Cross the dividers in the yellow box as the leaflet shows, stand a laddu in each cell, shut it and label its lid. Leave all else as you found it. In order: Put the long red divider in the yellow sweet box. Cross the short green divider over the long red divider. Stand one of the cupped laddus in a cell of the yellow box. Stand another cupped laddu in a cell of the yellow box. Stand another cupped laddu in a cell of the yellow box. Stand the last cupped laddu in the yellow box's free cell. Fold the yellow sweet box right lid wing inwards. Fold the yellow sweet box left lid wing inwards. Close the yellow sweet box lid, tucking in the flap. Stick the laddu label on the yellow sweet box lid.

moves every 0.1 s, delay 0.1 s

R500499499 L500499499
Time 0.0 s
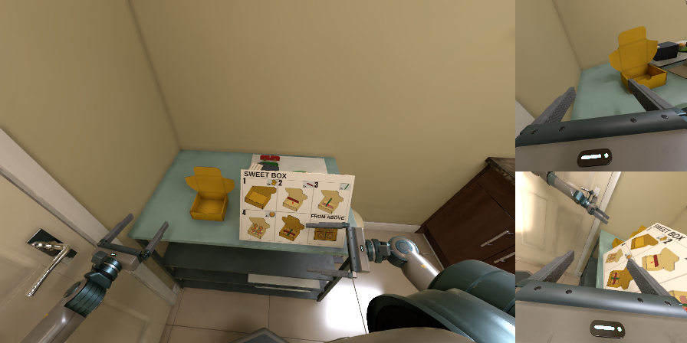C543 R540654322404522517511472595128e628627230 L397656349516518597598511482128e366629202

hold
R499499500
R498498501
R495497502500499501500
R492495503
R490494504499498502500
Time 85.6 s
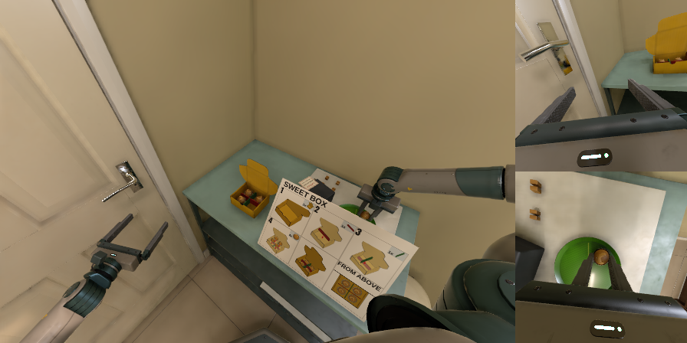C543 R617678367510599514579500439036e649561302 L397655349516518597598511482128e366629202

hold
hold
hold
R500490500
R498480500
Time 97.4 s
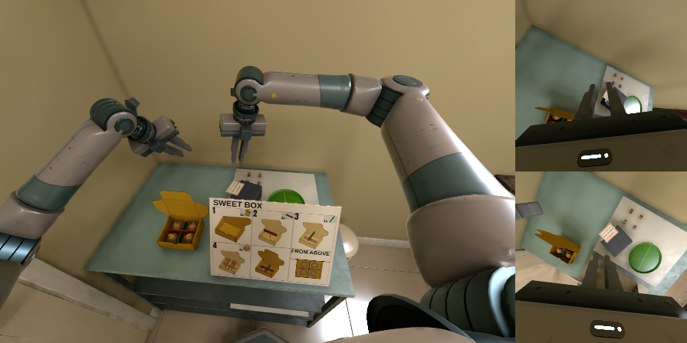C544 R482607376480597512595516527014e579546355 L435605387524579557584453529026e373590288

R487514496501487498500 L484505504491493495500
R481520495501482497500 L479509505487490493500
R477525494502478497500 L474512505484487491500
R475528494502476497500 L473514503482486490500
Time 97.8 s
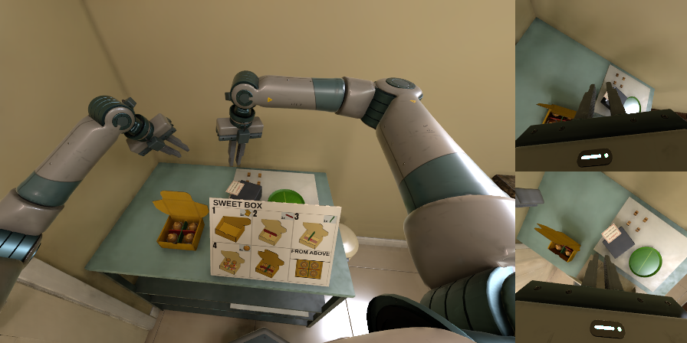C544 R478610376480597511592514537014e575548356 L431607389524582552580453538026e374589289

R474529493502475497500 L472516500481485490500
R474529493502475497500 L473517496481485490500
R474529493502474497500 L474519492481485490500
R474530494502474497500 L475521489481485490500
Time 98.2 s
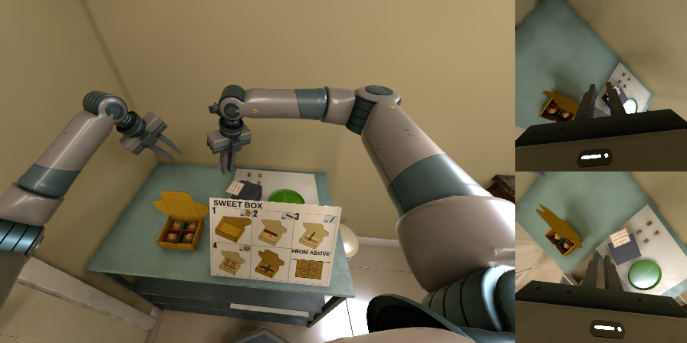C544 R470619374482598507579510560014e567552357 L422612390526588539567454558026e375587291

R474530494502474496500 L476522486481485490500
R474530494502474496500 L477523483481485490500
R474530494502474497500 L477525480481485490500
R474529494502474497500 L477526477481485490500
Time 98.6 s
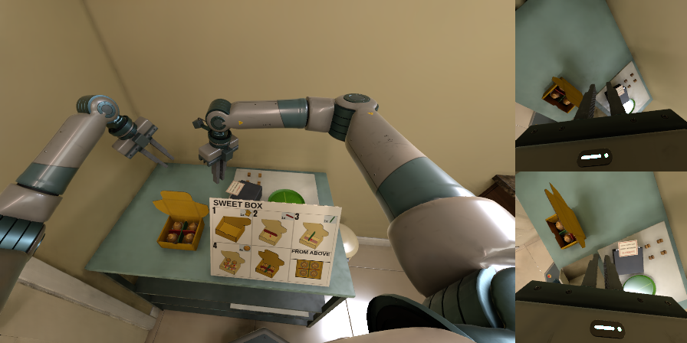C544 R462629372484599504560506580014e557557358 L415619386531592525551462577026e376587291

R474530493502474497500 L477527475480485490500
R474529493503475497500 L477527473481485490500
R475528494503475497500 L477529471481485489500
R477526495502477497500 L477531469481486490500
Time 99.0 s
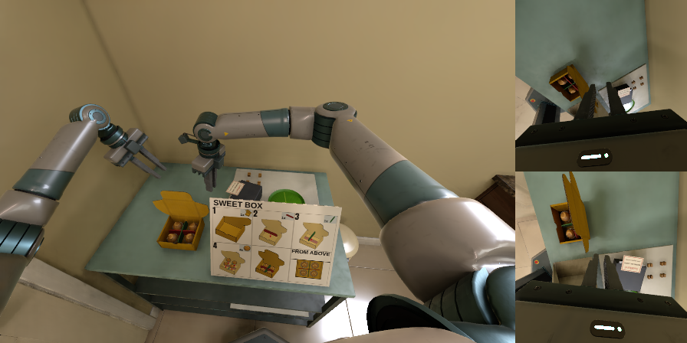C544 R454638371487599502535503594014e547562357 L407627379539591511534474591026e375589289

R482522495502481498500 L477531469481486490500
R486516496501486499500 L479529470482487491500
R492509497501491499500 L483524475485489492500
R497504499 L488518480489492495500
